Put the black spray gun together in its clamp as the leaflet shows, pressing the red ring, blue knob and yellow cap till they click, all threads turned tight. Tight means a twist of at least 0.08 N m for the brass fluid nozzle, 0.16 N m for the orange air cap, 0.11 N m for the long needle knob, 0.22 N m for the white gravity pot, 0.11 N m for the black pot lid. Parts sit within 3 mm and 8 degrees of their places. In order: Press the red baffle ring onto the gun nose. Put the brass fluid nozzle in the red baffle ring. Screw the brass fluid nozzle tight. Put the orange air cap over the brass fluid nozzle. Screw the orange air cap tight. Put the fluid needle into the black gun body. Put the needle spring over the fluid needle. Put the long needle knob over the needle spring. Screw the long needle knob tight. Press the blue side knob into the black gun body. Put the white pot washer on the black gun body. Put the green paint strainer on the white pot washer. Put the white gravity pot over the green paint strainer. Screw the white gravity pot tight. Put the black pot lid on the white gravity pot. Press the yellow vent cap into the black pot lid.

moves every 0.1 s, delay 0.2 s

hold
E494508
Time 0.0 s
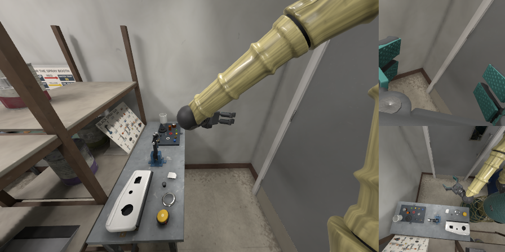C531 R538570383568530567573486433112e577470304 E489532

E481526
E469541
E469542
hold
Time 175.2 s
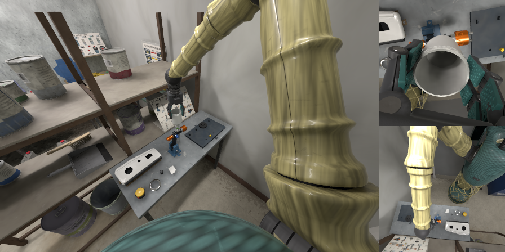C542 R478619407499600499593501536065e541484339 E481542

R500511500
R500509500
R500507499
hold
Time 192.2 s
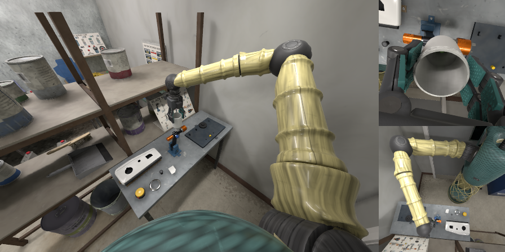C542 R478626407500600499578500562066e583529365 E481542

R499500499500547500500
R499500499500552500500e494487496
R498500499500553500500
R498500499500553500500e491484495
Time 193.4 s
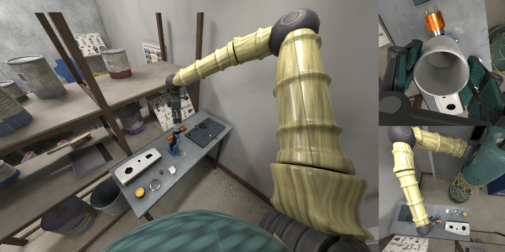C542 R478626407500600499501499400066e571509358 E481542

R498500500500556500500
R498500501500556500500e474479488
R498500501500555500500
R498500501500556500500e470480487
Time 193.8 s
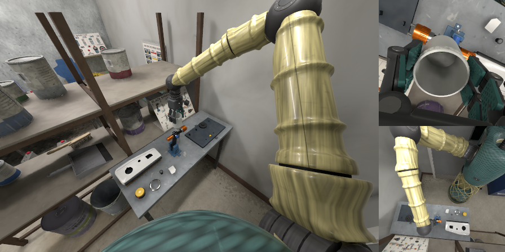C542 R478626407500600500427499432066e561500353 E481542

R498500501500556500500
R498500501500556500500
R499500501500555500500e465483484
R499500501500555500500
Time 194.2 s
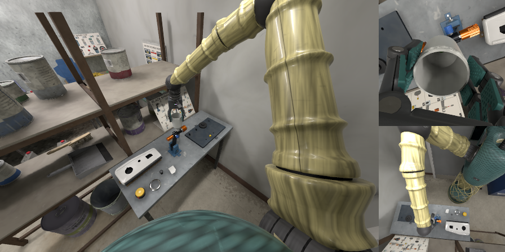C542 R478626407500600499400500508066e548491346 E481542

R499500501500556499500e462486483
R500500501500556499500
R500500501500555499500
R500500501500555499500e457492482
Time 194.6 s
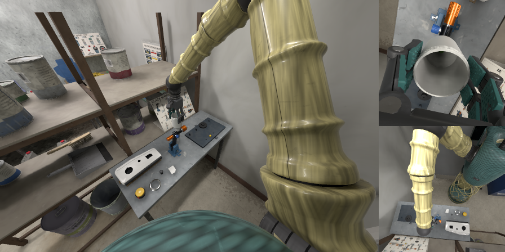C542 R478626407499600499439500579066e533485339 E481542

R500500500500555499500
R500500500499555499500e457497482
R500500500499555499500e458500482
R500500500499555499500
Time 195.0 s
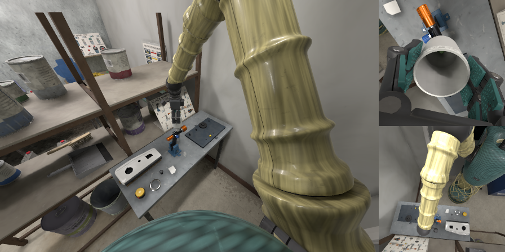C542 R478626407499600500517500599066e516482331 E481542

R500500500499552499500e461504484
R500500500499543499500
R500500499499530499500
R500500499500516499500
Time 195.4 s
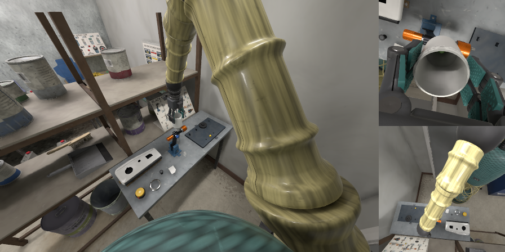C542 R478626407499600499579501561066e501483325 E481542

hold
hold
R500500499500503500518
hold
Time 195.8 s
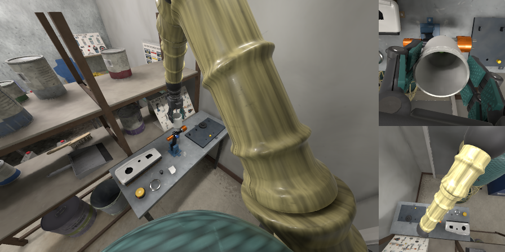C542 R478626407500600499586501551066e497484323 E481542

hold
hold
R500496500
R500484500
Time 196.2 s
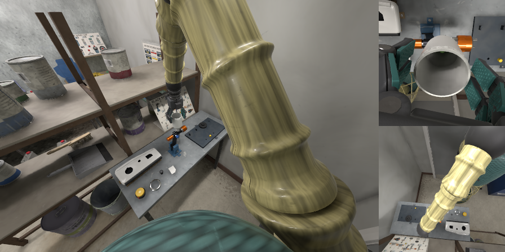C542 R478626407500600499587501550084e497484323 E481542

R506473500500495500461
R520469500500482500500e531480494
R535474503500468500500e550479503
R543488510500458500500e561487515
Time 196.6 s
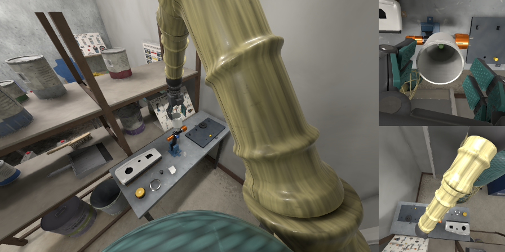C542 R482617408500600499580500559061e504478320 E481542

R543505518500454500500e562500527
R534523528500456500500e553517539
R525536535500458499500e543531546
R522543539500459499500
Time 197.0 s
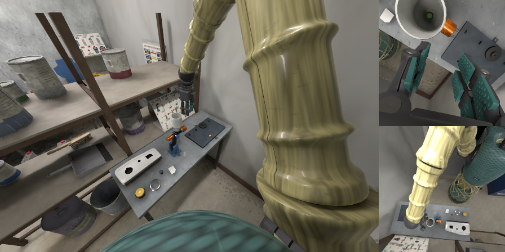C542 R498618415499600500528501596045e528478331 E481542

R522543539500460500500
R523542539500461500500
R522542539501461500500
R521543539501460500500e535551536
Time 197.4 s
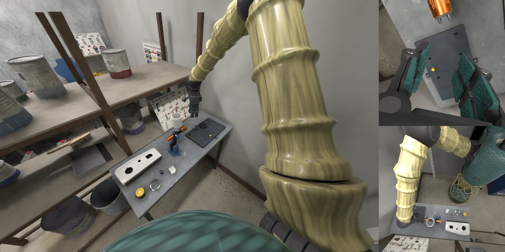C542 R509636431500600498468501595045e544496351 E481542

R521544539501460500500
R522543539501461501500
R522543539501460501500
R521543539501460500500
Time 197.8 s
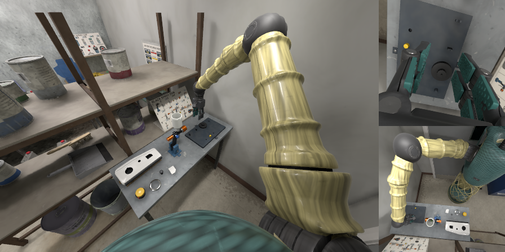C542 R518655448500600499421501561045e557520365 E481542

R520542538501461500500
R518540535501465500500
R515537529501471501500e508554512
R508532517501481501500e504540507
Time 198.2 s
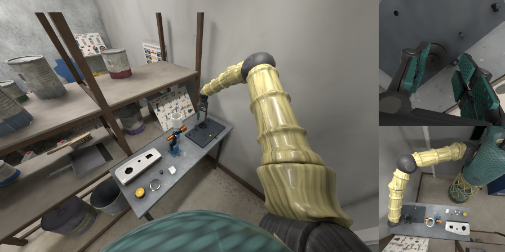C542 R528673465500600498400501508045e564545374 E481542

R502524507502491500500e499523504
R498511502
R497502500501500500500
hold
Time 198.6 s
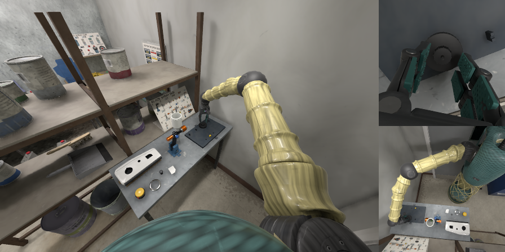C542 R531683470500600499401500490045e565558376 E481542

hold
hold
hold
R498498499
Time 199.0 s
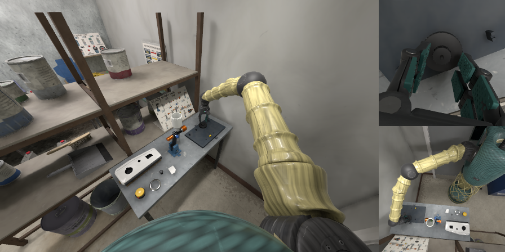C542 R530683470500600499401500490045e564558376 E481542

R498498499
hold
hold
R500509499
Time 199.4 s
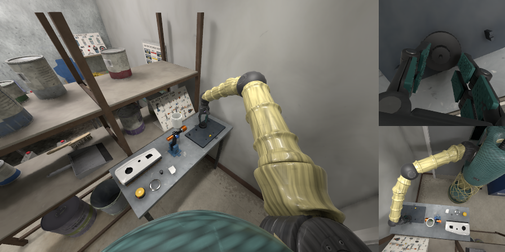C542 R530683470500600500401500490045e564557376 E481542

R501517499
R501522499
R500518500
R500511499
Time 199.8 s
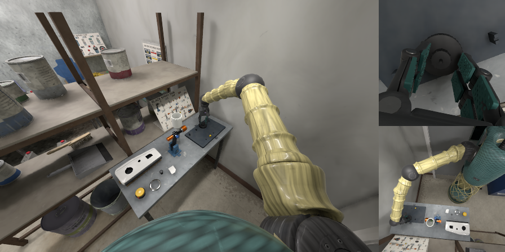C542 R531690469500600499401500490045e563562377 E481542

R500503499500500500460
R500499500500500500460
R500499500500500500460
R500499500500500500469
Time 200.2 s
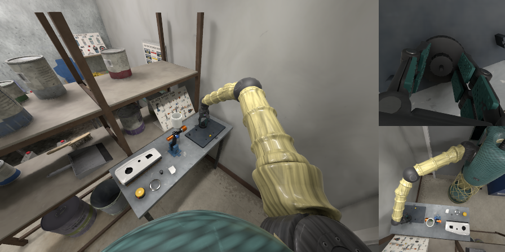C542 R531692470500600499401500490031e563564377 E481542

R499497499
R498486497500498500500
R495473495500493499500
R488462485500482500500e511466494
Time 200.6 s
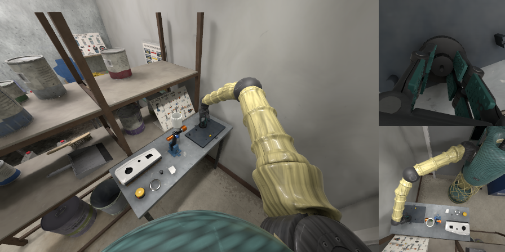C542 R530690469500600499401500489028e563562377 E481542

R480456475500470500500e516459491
R475452470500463500500e516456488
R474451468499460499500e514459487
R473451468499459499500e514463487
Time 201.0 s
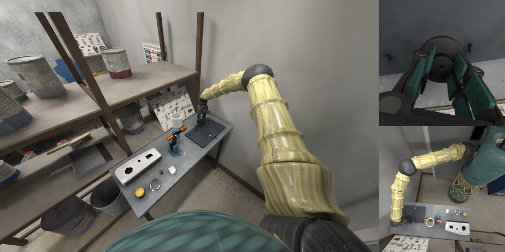C542 R523672460500600500412500452028e569545373 E481542

R472450468499459500500
R473450468498459500500
R473450467499459500500
R473451467499458500500e514475486
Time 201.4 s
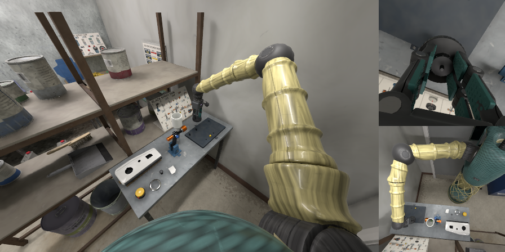C542 R512651447500600500456500410028e575529367 E481542

R473451468499458500500e514480487
R473451468499459500500e511482488
R472451468499459500500e509483489
R472450468499459499500e507484490
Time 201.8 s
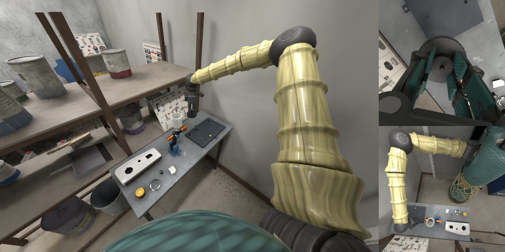C542 R500629433500600500516500401028e580518361 E481542

R473451468499459499500
R473458468499457500500
R473468469499456500500e502495496
R475485470499453500500e500504502
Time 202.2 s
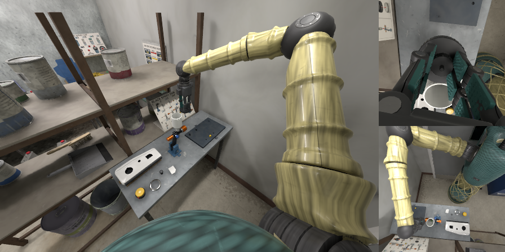C542 R489609420500600500571500429028e583512356 E481542

R477500473499453500500e499510506
R483513480499464500500e497513508
R489519488499478500500
R495513495499490500500
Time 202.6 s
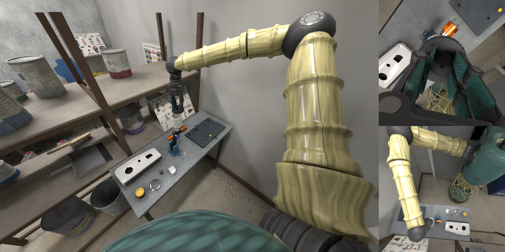C542 R480607408501600500599499486028e582514358 E481542

R498505498
hold
hold
hold
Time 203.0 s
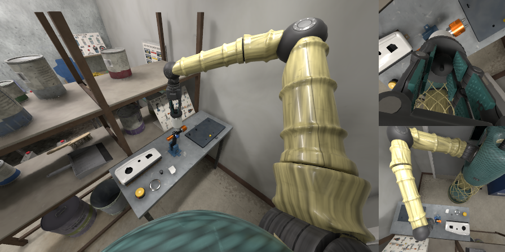C542 R478611407501600499600499495028e581516359 E481542

hold
R501500500
hold
hold
hold
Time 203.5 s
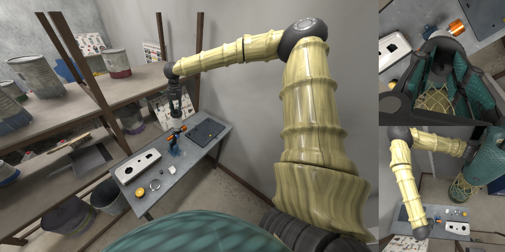C542 R479611407501600499600499494028e582516359 E481542

R498501501499479500500
R498501501497457500500e504517508
R499501501498449500500
R500502501499453500500
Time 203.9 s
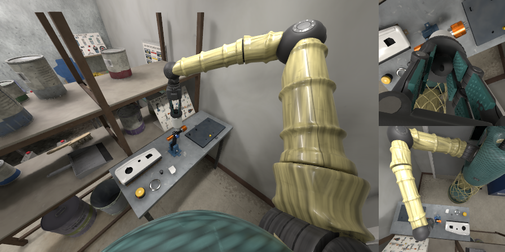C542 R478611407501600497597500525028e582519361 E481542

R500504499500471500500e503512505
R499506499500490500500e502508503
R499507500
R499507500
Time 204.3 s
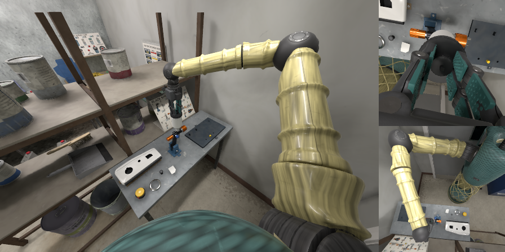C542 R478613407502600497576500565028e583524363 E481542

R500507499
R500506499
R499503500
hold
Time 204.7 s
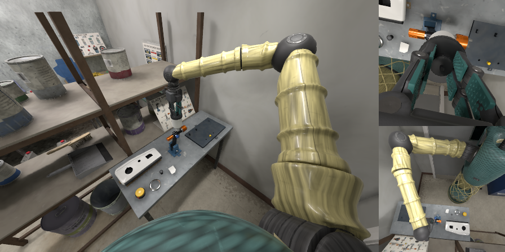C542 R478616407502600498576500565028e583525363 E481542

R499502500
hold
R499502500500503500500
R499502500500522500500
R499502501500543500500e496491497
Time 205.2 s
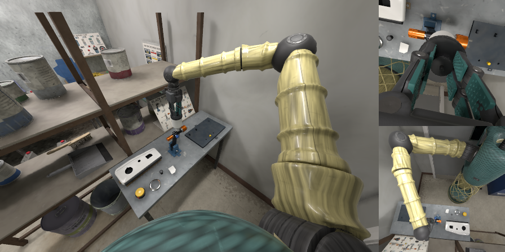C542 R478616407502600497577500564028e583525363 E481542

R499502501500553500500
R499502501500554500500e495486495
R499502500500554500500
R500502500500555500500e493483493
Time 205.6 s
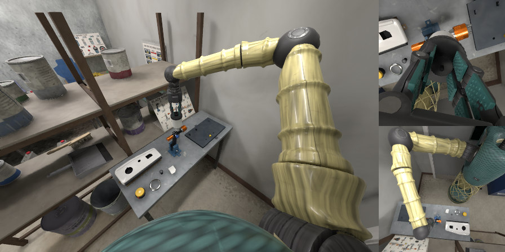C542 R478616408500600497599500489028e581520361 E481542

R500502500500555500500
R500502500500555500500e491482492
R500502500500554500500
R500501500500554500500
